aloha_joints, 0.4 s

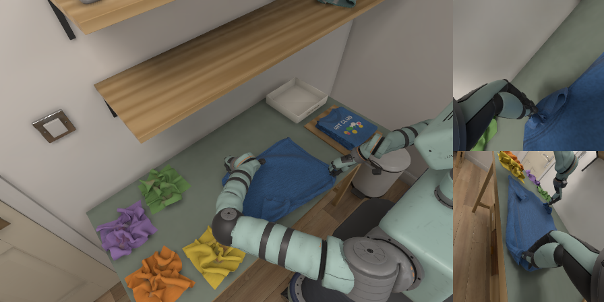R joints 24 65 -46 140 51 -66 49, 338 -154 805, 2 3 -100, 71 70 3, 0, tips 18 49 100, 13 52 104, 3 37 100. L joints 80 49 -87 88 56 -61 96, 623 157 822, 8 0 -100, -100 1 -8, 0, tips 11 -42 103, 17 -37 104, 3 -42 106. Torso joints 216. Base. Camera 127 509 1720, 52 -35 -78, -63 -78 -7
[1.402, 0.861, -1.511, 1.543, 0.974, -1.069, 1.675, 0.00, 0.011, -0.042, 0.103, 0.017, -0.037, 0.104, 0.003, -0.042, 0.106, 0.419, 1.134, -0.800, 2.443, 0.894, -1.145, 0.850, 0.00, 0.018, 0.049, 0.100, 0.013, 0.052, 0.104, 0.003, 0.037, 0.100, 0.216, 0.000, 0.000, 0.000]

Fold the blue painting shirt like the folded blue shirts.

[1.381, 0.841, -1.508, 1.508, 0.917, -1.043, 1.681, 0.00, 0.018, -0.072, 0.084, 0.015, -0.018, 0.092, 0.005, -0.029, 0.098, 0.419, 1.134, -0.800, 2.443, 0.894, -1.144, 0.850, 0.00, 0.018, 0.069, 0.085, 0.016, 0.032, 0.096, 0.004, 0.036, 0.099, 0.216, 0.000, 0.000, 0.000]
